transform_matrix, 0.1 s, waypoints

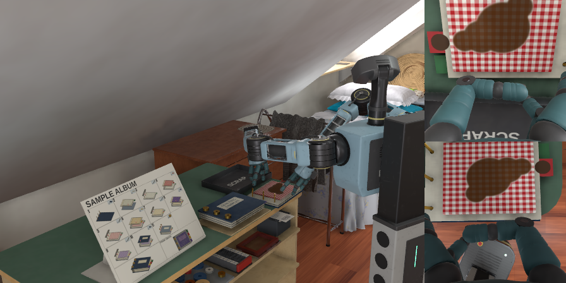R 403 90 49, 43 20 -88, 41 -91 0, 55, tips 18 -92 115, 19 -21 85, -19 38 131, -19 -38 130. L 553 159 45, -22 -10 -97, -42 91 0, 55, tips 18 92 115, 19 21 85, -19 -38 131, -19 38 131. Base. Camera -1134 1292 850, 85 -44 -29, -47 -88 -3
right matrix: 0.805 0.414 0.425 0.403 0.365 -0.910 0.197 0.090 0.469 -0.004 -0.883 0.049; gripper: 0.055; thumb: 0.018 -0.092 0.115; index: 0.019 -0.021 0.085; middle: -0.019 0.038 0.131; ring: -0.019 -0.038 0.130
left matrix: -0.881 -0.419 -0.221 0.553 -0.408 0.908 -0.096 0.159 0.241 0.005 -0.971 0.045; gripper: 0.055; thumb: 0.018 0.092 0.115; index: 0.019 0.021 0.085; middle: -0.019 -0.038 0.131; ring: -0.019 0.038 0.131
base: 0.000 0.000 0.000

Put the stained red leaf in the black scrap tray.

right matrix: 0.805 0.414 0.426 0.404 0.363 -0.910 0.198 0.092 0.470 -0.005 -0.883 0.029; index: 0.019 -0.022 0.085; ring: -0.019 -0.038 0.131
left matrix: -0.882 -0.419 -0.217 0.551 -0.407 0.908 -0.098 0.158 0.238 0.002 -0.971 0.025; gripper: 0.056; ring: -0.020 0.038 0.131
base: 0.000 -0.001 0.000
